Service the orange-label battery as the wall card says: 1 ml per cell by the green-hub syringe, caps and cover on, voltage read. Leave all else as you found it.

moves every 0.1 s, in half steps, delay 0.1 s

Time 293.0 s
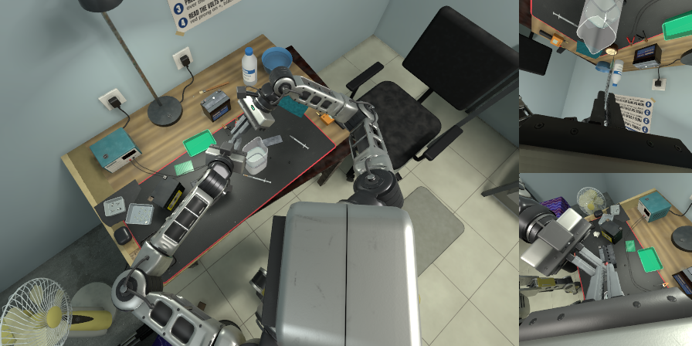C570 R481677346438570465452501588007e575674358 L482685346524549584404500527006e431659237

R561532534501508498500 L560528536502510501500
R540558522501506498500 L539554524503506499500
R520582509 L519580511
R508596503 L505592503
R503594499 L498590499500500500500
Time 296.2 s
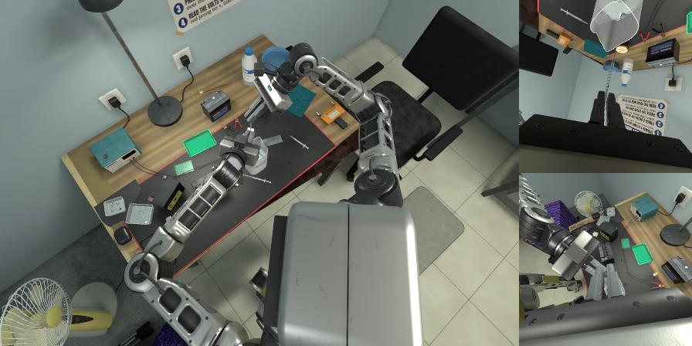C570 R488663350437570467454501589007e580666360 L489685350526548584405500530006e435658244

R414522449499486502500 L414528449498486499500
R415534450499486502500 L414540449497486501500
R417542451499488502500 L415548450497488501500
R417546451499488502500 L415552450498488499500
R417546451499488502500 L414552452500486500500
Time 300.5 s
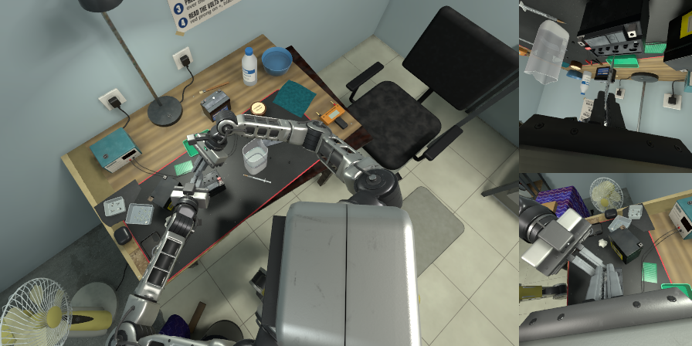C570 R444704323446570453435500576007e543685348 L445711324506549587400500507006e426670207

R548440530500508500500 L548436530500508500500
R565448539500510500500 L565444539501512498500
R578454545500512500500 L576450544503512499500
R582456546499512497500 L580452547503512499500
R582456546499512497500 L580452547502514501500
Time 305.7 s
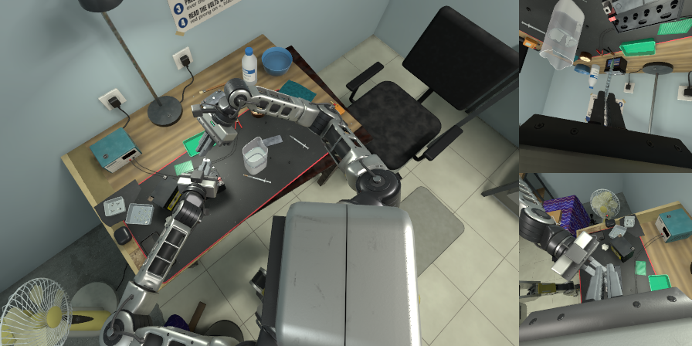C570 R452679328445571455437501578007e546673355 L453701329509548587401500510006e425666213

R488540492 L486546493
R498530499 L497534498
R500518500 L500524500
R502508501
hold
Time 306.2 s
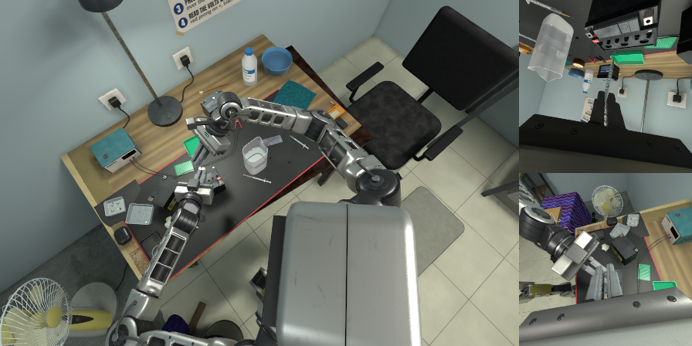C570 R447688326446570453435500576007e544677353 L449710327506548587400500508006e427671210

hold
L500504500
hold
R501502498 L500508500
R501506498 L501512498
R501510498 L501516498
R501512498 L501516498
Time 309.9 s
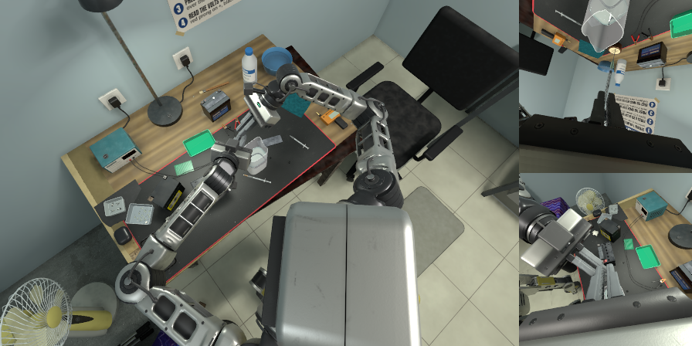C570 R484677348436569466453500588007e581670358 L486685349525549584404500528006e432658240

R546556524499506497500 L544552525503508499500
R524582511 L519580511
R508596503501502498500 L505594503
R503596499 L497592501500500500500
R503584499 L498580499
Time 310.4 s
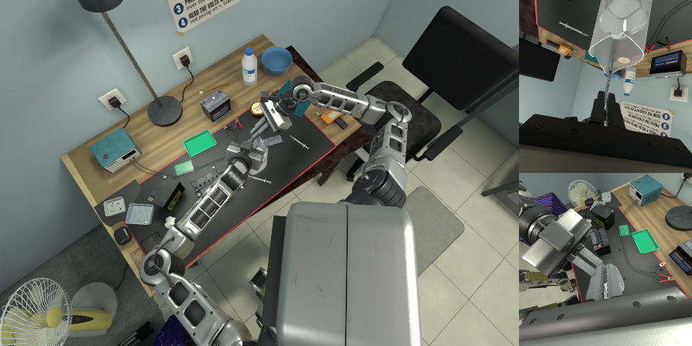C570 R493695353436570469457500590007e597668354 L494703353529548583406500533006e440668247

R503558499 L498556499
R503536499 L497534501
R501518498 L497514501
hold
hold
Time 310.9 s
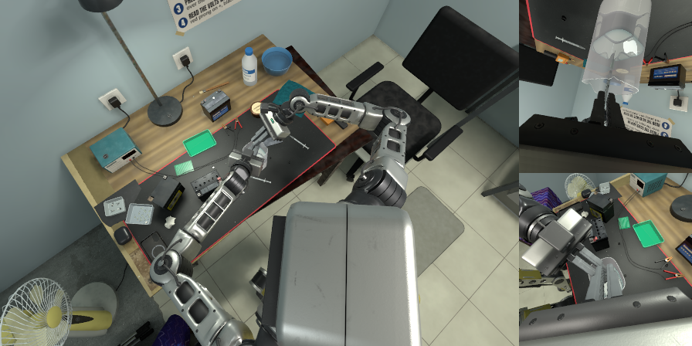C570 R493706353435570469457500590007e598672352 L495714353529548582406500534006e443675247

R500496500
R500490500
R500480500
R501470498
R501466498
R501466498
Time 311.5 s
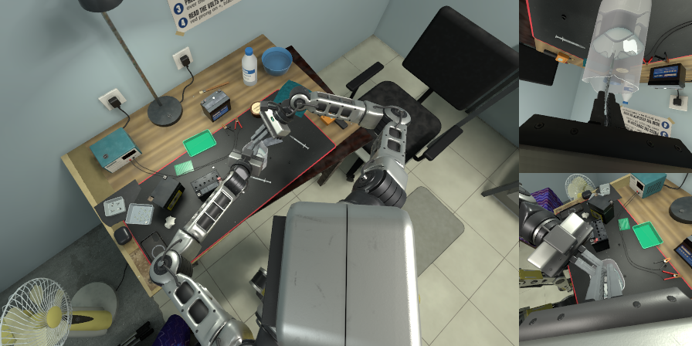C570 R493704353436570469457500590007e598671353 L494714353529548583406500533006e443675246

R500464500
R500464500
R502468501
R502472501
R502472501 L498494499
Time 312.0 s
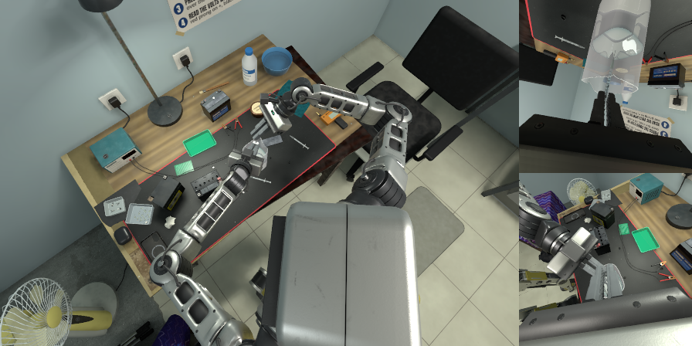C570 R493694353436570469457500590007e597668354 L494714353529548583406500533006e443676246

R500468500 L498480499
R500450500 L498456499
R500428500 L500436500
R500410500 L500418500
R498404499 L499410497
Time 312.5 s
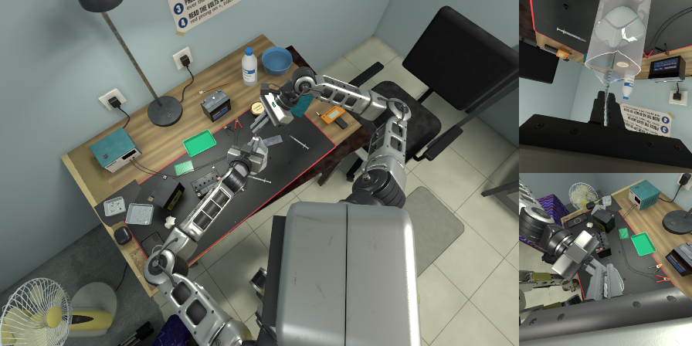C570 R493682353436571469457500590007e595666356 L494704354529548583406499533006e441670247

R488412492499498502500 L488418492498498499500
R472428484499494502500 L473434482498496499500
R450456471500490500500 L450462471498492499500
R432482461500488500500 L432490461498488499500e466500446
R422508455499486502500 L422514455497486501500
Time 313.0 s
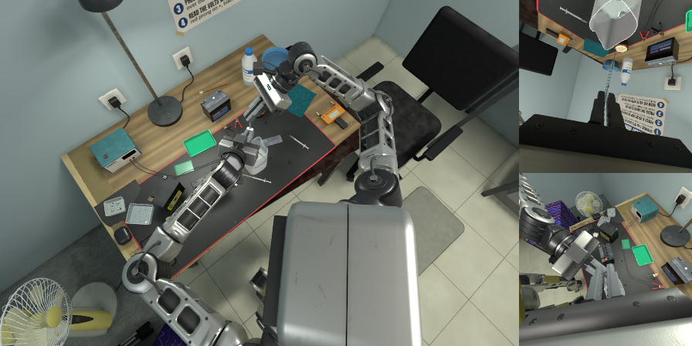C570 R489663350437570467454500589007e580664361 L490685351527548584405500531006e434657244

R420526453499486502500 L420534453497484501500
R422542455499486502500 L422548455498484499500
R424550456499486502500 L422556455498486499500
R425554457499486502500 L425560454496486499500
R429554459499486502500 L428560456496486499500
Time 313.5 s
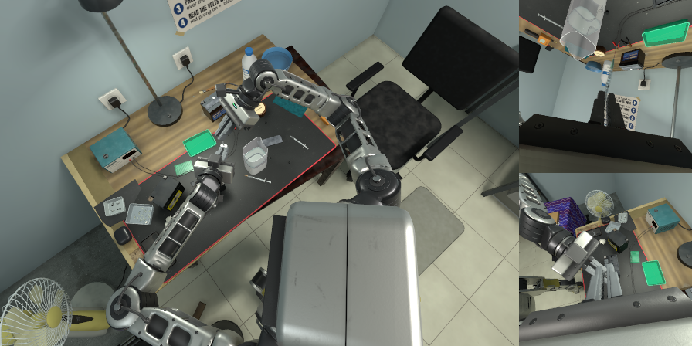C570 R468668338442571459443500582007e559669360 L469691339516547587402500518006e427663226

R440552464500490500500 L440558464498488499500
R456550473500492500500 L454556471498490499500
R475546483 L473552482
R490540493499498502500 L488548492
R498530499 L497536498
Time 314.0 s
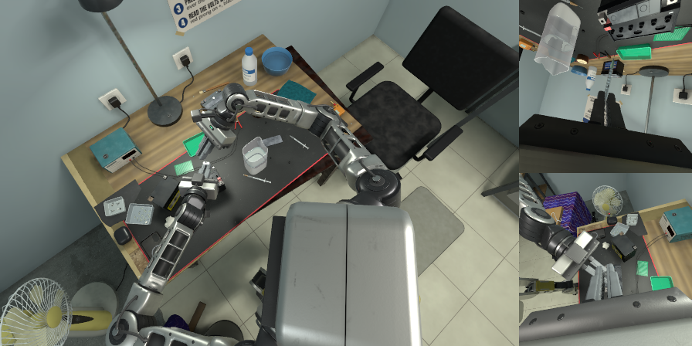C570 R452683328447571454435501576007e547675355 L453705329507548588400500508006e427670213

R502518501 L500526500
R502510501
hold
hold
hold
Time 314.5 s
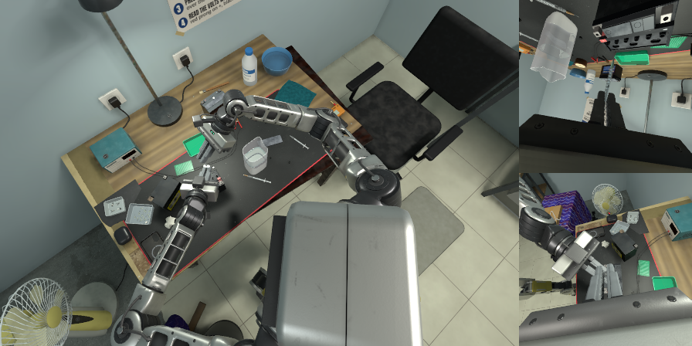C570 R451688328446570453435501576007e548677354 L453710329507548587400500508006e428673213

R503502499 L501508498
R503506499 L502512497
R503510499 L502516497
R503514499 L501520498
R502512501 L501518498
R502508501 L501514498
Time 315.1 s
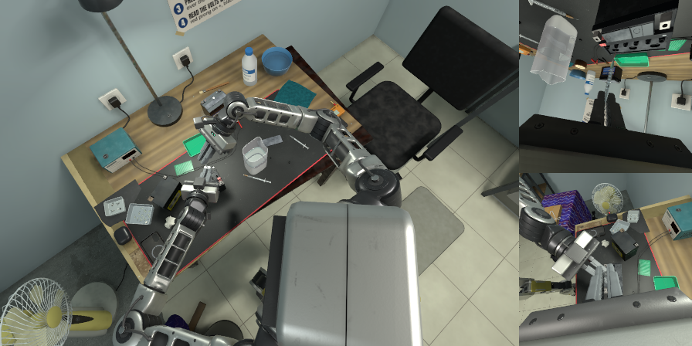C570 R452691328446570453435500576007e549678354 L453713329507548587400500508006e428674213

R502504501 L500510500
hold
hold
R500504500 L501508498
R500510500 L501512498
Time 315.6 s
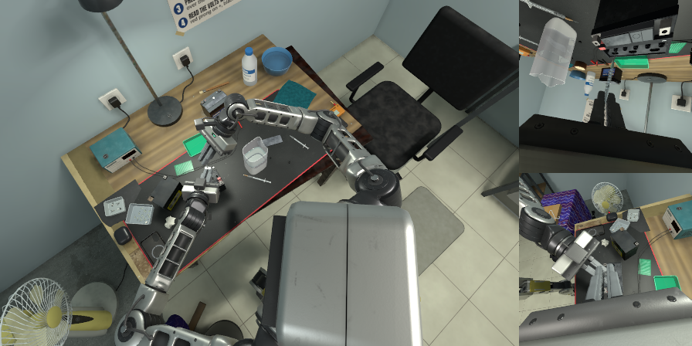C570 R452692328446570453435500576007e549679354 L453714329507548587400500508006e429675213

R500520500 L500512500
R500530500 L500510500
R502538501 L502504501
R502540501
R500540500
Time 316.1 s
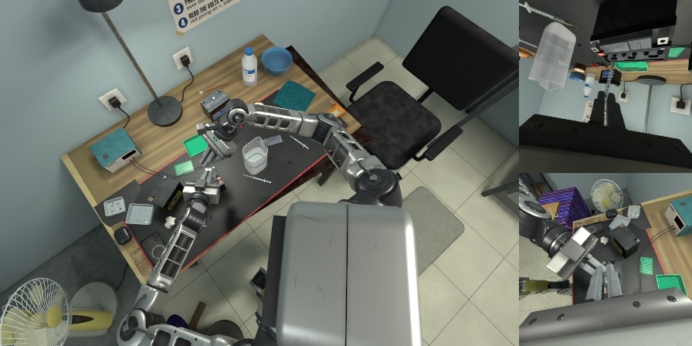C570 R452699328446570453435501576007e550681353 L453717329507549587400500508006e429676213

R500538500 L500500500
R500536500
R500530500 L500498500
R500516500 L500492500
R500500500 L500486500
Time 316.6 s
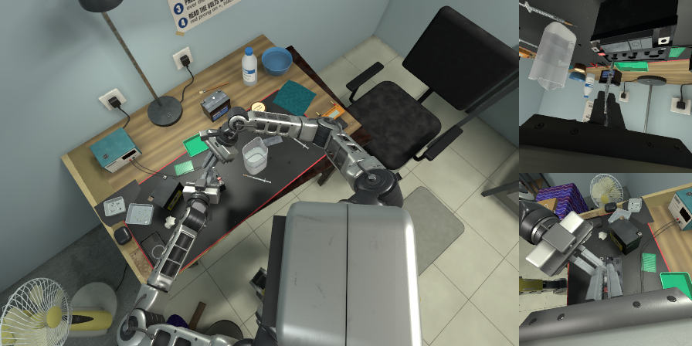C570 R452708328446570453435501576007e552685351 L453717329507549587400500508006e429676213

R500474500 L500468500
R503452502e494490506 L503450502
R515438510500504500500e504482512 L515434510500502500500
R530432520500506500500 L530428520500506500500
R551434532500510500500 L551430532502510501500
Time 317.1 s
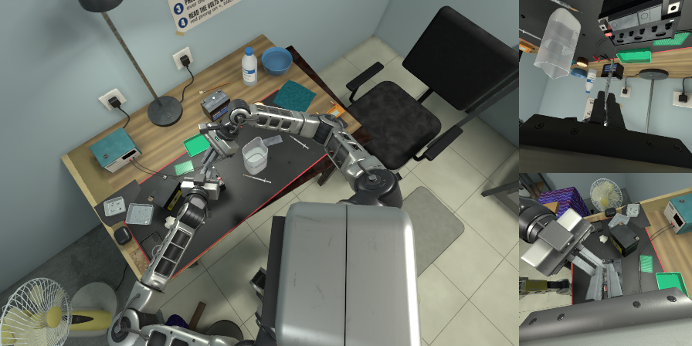C570 R454697329445570454436500577007e552682352 L455705330507550587400500508006e427671214

R568440539500512500500 L568436539503512499500
R577444543500512500500 L576440541501514498500
R579446544501514498500 L578444545501516498500
R580454547501514498500 L580450547503516499500
R582464546500514500500 L581460545503514499500
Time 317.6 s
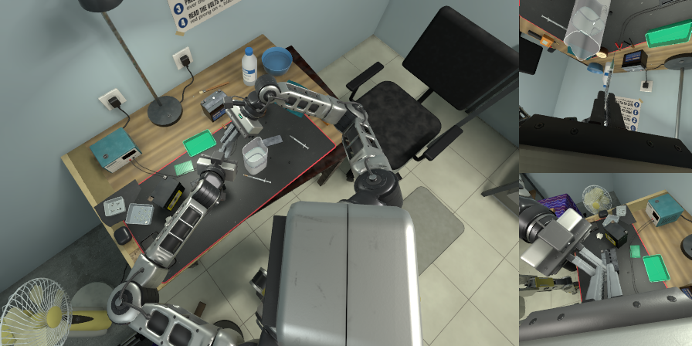C570 R470682339441570460444500583007e568674358 L472690340517549585402500519006e428661230

R582480546500514500500 L581476545500514500500
R579500544498514499500 L576496544500514500500
R561530534499510497500 L559526535503512499500
R541558521501506498500 L538556523503508499500
R520582509501504498500 L517580511
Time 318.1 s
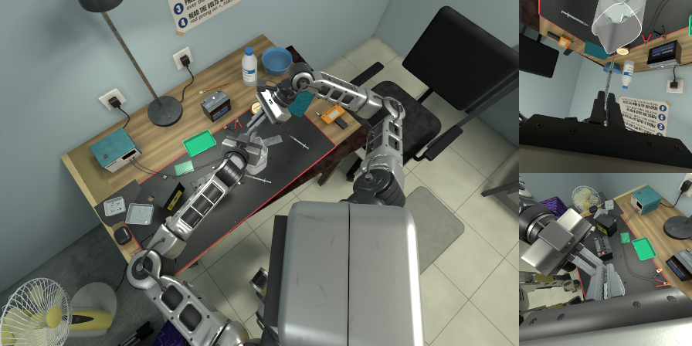C570 R491681352436570468456500590007e592666357 L493689353528549583405500532006e437659247

R508596503 L505592503
R503594499 L497590501
R501580498 L497578501
R501556498 L498554499
R501534498 L498532499
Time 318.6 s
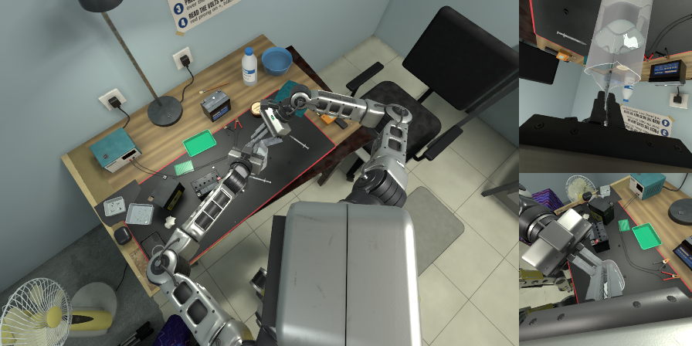C570 R493704353436570469457500590007e598670353 L495711353529548582406500533006e442673247

R503518499 L497514501
hold
hold
hold
R501496498 L497498501
R501488498
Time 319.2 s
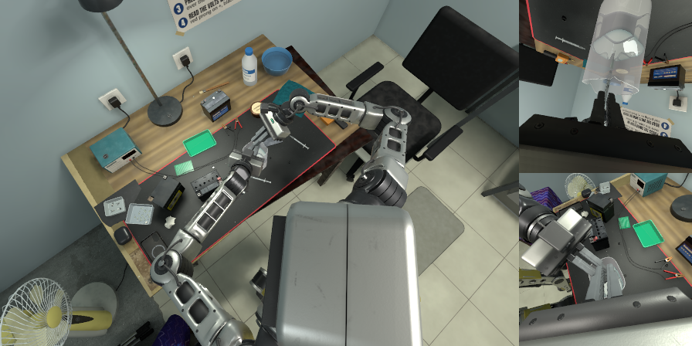C570 R493707353436570469457500590007e598671352 L495714353529549582406500533006e443676247

R500478500
R500468500
R500464500
R501464498
R501462498
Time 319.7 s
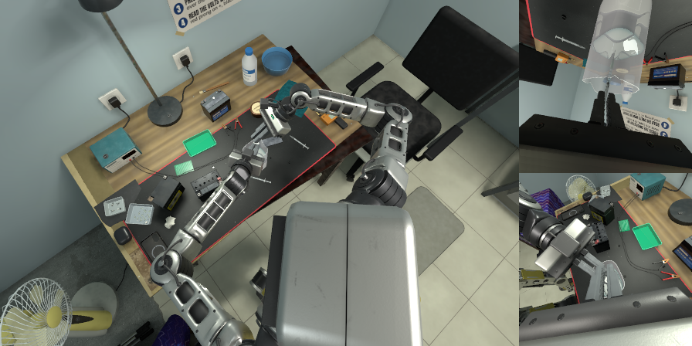C570 R493700353436570469457500590007e598669353 L495714353529548583406500533006e443676246

R501464498
R500468500
R500472500 L498498499
R500468500 L500486500
R502460501 L500468500
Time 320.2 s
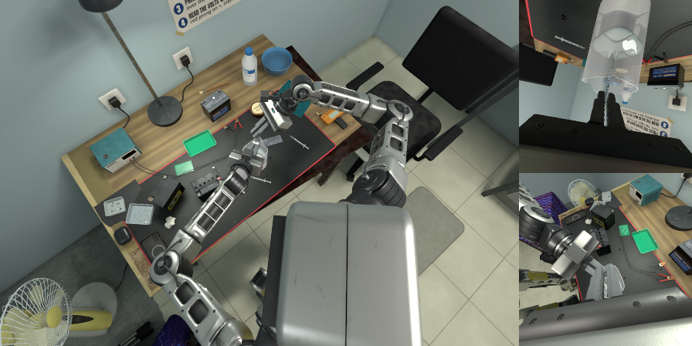C570 R493691353436570469457500590007e597667354 L494713353529548583406500533006e443676246

R500436500 L500444500
R500416500 L498422499
R498402499 L497408498
R492402497499498502500 L493408496
R476420486499494502500 L477426484498496499500
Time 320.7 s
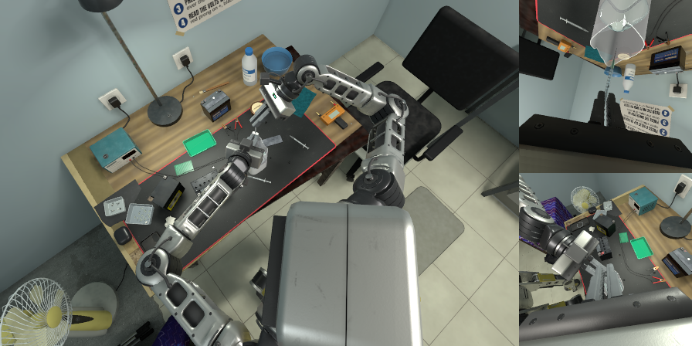C570 R493671352436571469457500590007e593664357 L494693353528548583405500533006e439665248

R455444474499492502500 L457452474498492499500
R434478462500488500500 L435484461498488499500
R420506453499484502500 L420512453498484499500
R419530452499484502500 L419536452498484499500
R422546455499484502500 L420552453497484501500
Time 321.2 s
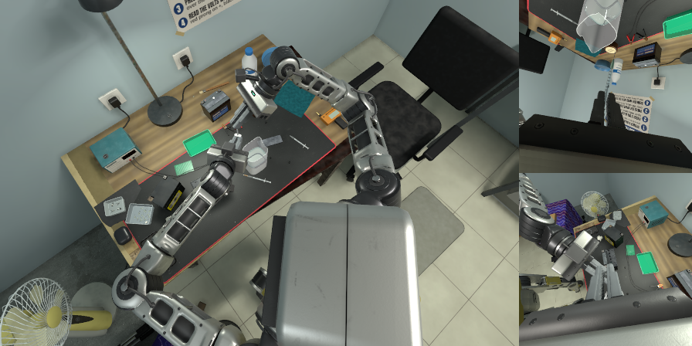C570 R477664343440570462447501585007e572665361 L478686344520548586403500523006e431658238

R424558456499484502500 L424564456497484501500
R427562458500486500500 L427568458498484499500
R438560463500488500500 L438566463498486499500
R452556470499490502500 L451562469497490501500
R472550484499494502500 L472556481497494501500
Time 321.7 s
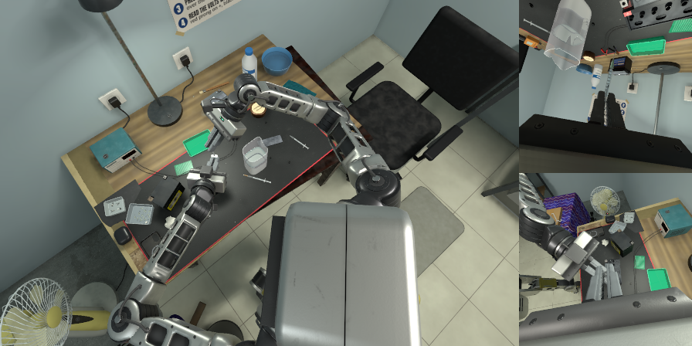C570 R459677333445571455437501578007e553672358 L461700334509547588401500511006e427668220

R487544494 L487550491
R498532499 L497538498
R502520501 L501526498498498499500
R502510501 L501516498
hold
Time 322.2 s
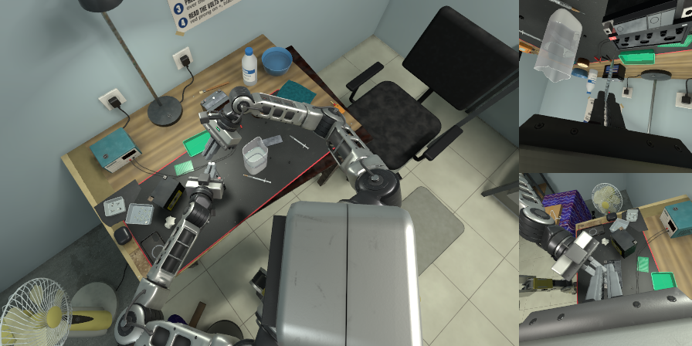C570 R455688330446570453435501576007e552677355 L457710331507548588400500508006e429674216

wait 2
R502500501 L501506498
R501506498 L501510498
R501510498 L501516498
R501512498 L501518498
R502510501 L500516500
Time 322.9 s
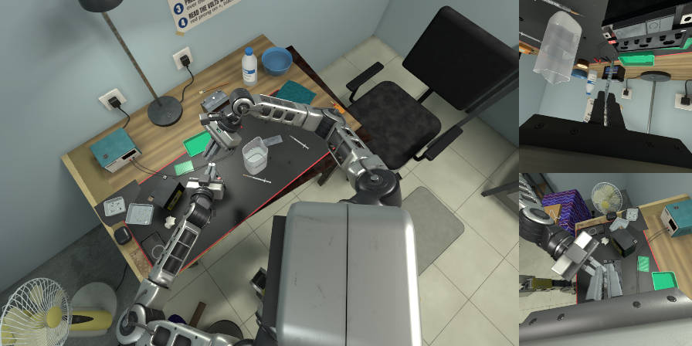C570 R455690330446570454435500576007e552678355 L457712331506548588400500507006e429675216

R502508501 L500514500
hold
hold
hold
R500504500 L500508500
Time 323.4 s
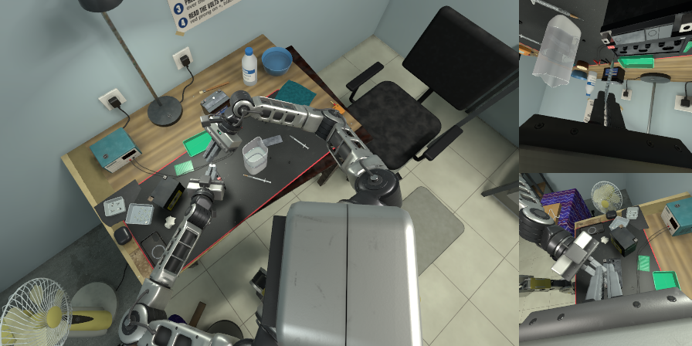C570 R455692330446570454435500576007e553679355 L457714331507548587400500508006e430676216

R500510500 L500510500
R500520500 L501512498
R502528501 L500510500
R502536501 L502504501
R500538500 L500500500
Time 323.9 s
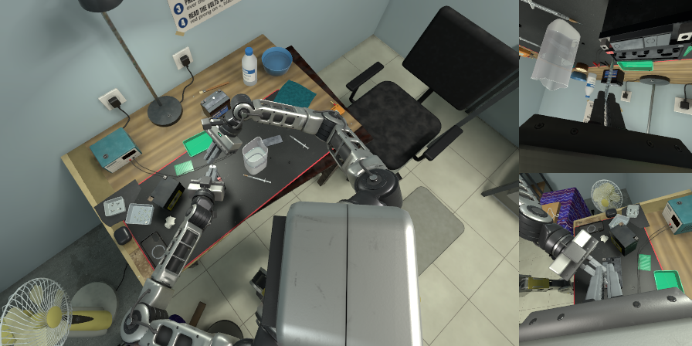C570 R455696330446570453435500576007e554680354 L457717331506549587400500507006e430677216

R501538498
R500538500
R500536500
R500532500
R500524500
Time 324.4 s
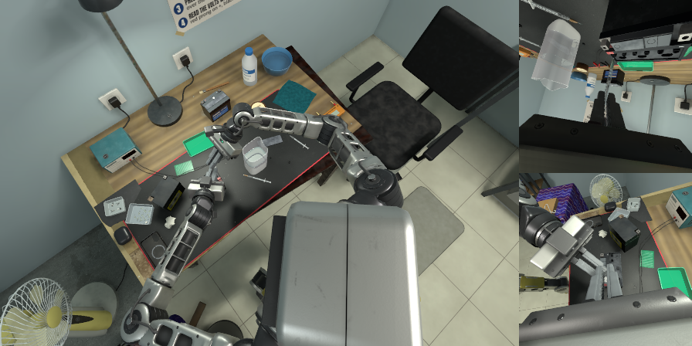C570 R455706330446570453435500576007e555684352 L457717331507549587400500507006e430677216

R500516500
L500500500
hold
hold
R500498500500500500500
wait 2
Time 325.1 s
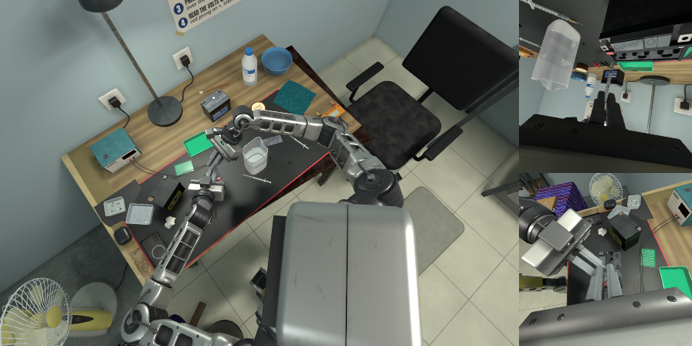C570 R455709330446570453435500576007e556685352 L457717331506549587400500507006e430677216

hold
R500502500500500500515
hold
hold
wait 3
R502490501 L500496500
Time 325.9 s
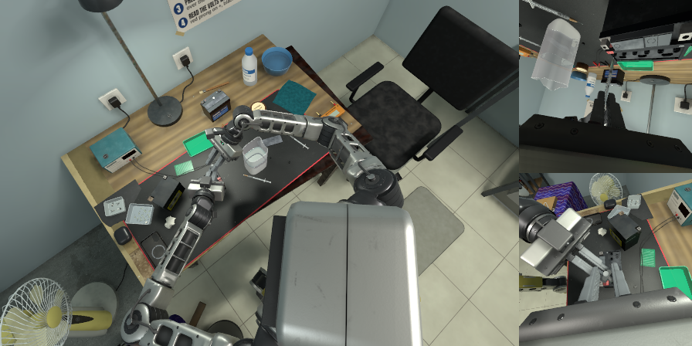C570 R455709330446570453435500576022e556685352 L457716331506548587400500507006e430677216

R504480501 L500490500
R507464504 L501482498
R510450507501498498500 L501476498
R512444508 L500472500
R510448507 L502474501499502502500
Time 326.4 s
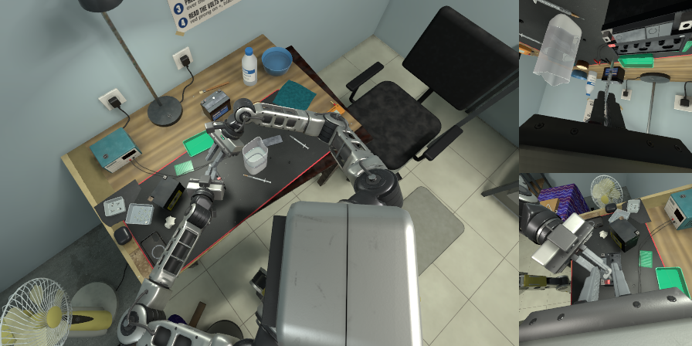C570 R457700331447571453435500576022e556682353 L457712331506548587400500507006e429675216

R508456506 L500478500
R507470504 L498486499500500500500
R513494506500504500500 L493490496499496497500
R526512508501506498500 L487494491494494494500
R546528514501510496500 L476494486491488489500
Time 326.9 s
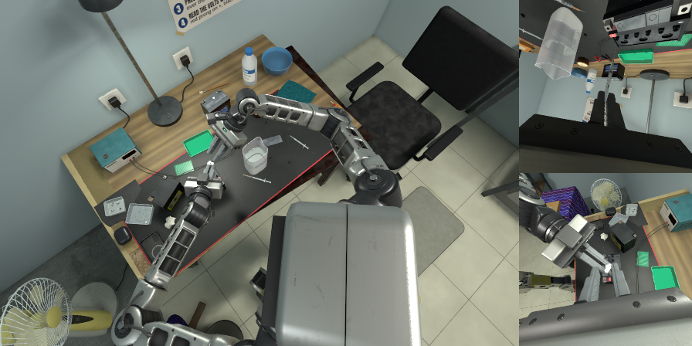C570 R460693333446571455436500577022e557678356 L456708330506549587400501506006e428672216

R564538519502516494500 L465490481488484485500
R581536526502518494500 L456488475485480483500
R594528529503520492500 L451486469482478480500
R600516531503522492500 L449486468481478478500
R602508531503522492500 L449486468483478479500
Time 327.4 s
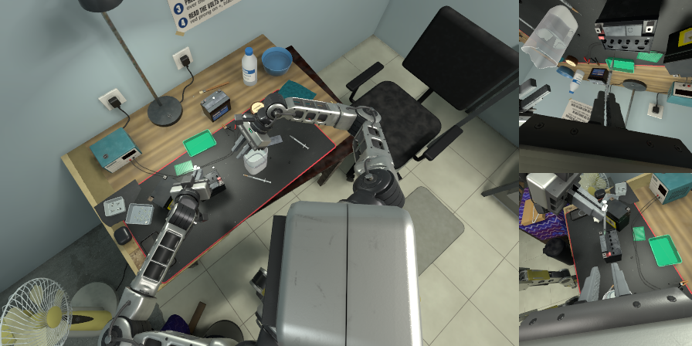C570 R481701339444575465449502586022e579677356 L445705324500560580402516488006e425665211

R606502533503520492500 L449486468482476480500
R606502533503520492500 L449486468480476479500
R598508530503520492500 L448486470481476478500
R590520527503520492503 L449486468483476479500
R577542525501520491500 L450486466483478479500
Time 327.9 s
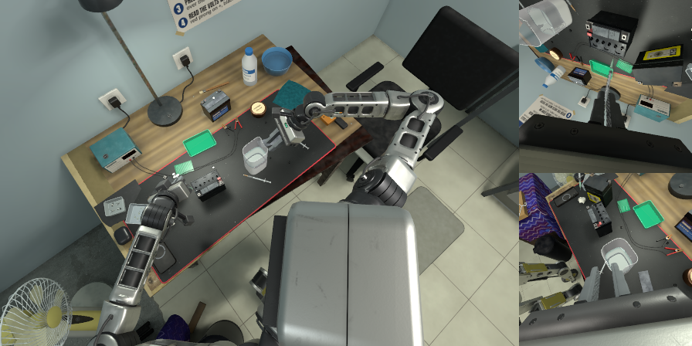C570 R506702347443579477466502594022e609651351 L433701316497572569411530465006e423658206

R565564522503522492503 L452488468482478480500
R551586517503522492500 L454492464480476479500
R542598514504522491500 L458496459481476478500
R537604513504522491500 L461500454483478479500
R535602512503520492500 L465504452482478480500
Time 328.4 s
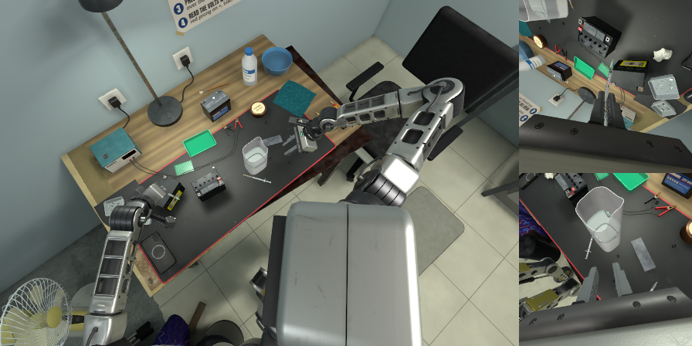C570 R522721353446584491485502599026e612636349 L420699305499583556429539441006e422653203

R530596509502518494500 L469508450482476480500
R524584507502514494500 L473512450483476479500
R515562506502508497500 L480524455481476478500
R507540504501504498500 L490536462481478478500
R503520502501502498500 L500548468480478479500
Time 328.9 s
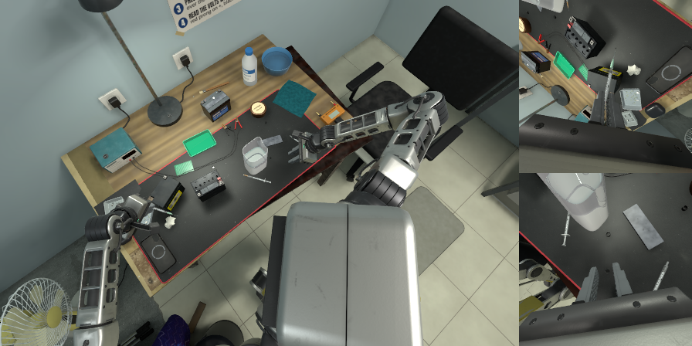C570 R530746355450586500500500600026e612650349 L412702291507591540455539420006e422652198

L505556475482476480500
L508560477483476479500e500512510
L513562477483478479500
L512560479483478479500
L513562477481476478500
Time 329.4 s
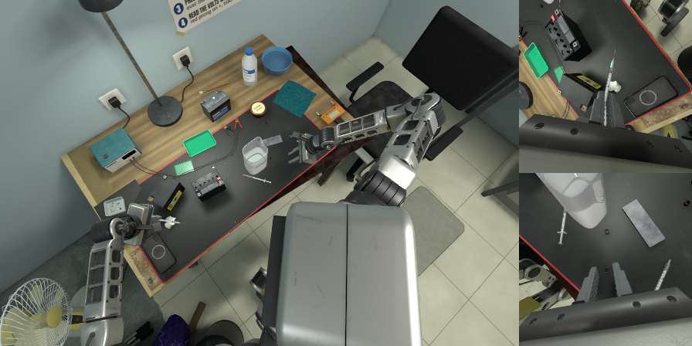C570 R530747355450587500501500600026e611652349 L414718284519594527481531407006e423656200

L512560479480476479500
L512560479482478480500
L512560479483478479500
L513560477483476479500
L513560477482476480500
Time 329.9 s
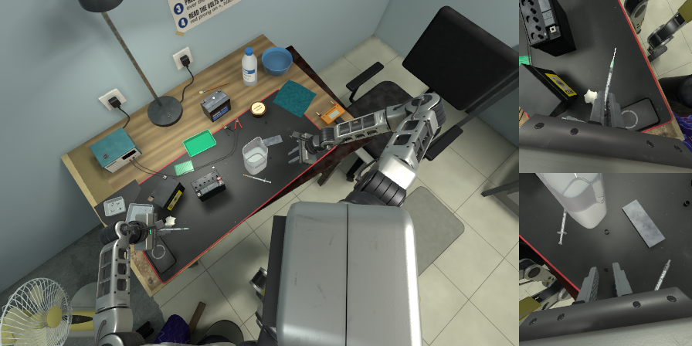C570 R530747355450587500501500600026e611652349 L418735278533593517507515401006e424663204

L511562481483480482500
L508562484487484484500
L508558488491486489500
L504546493494492494500
L501534498
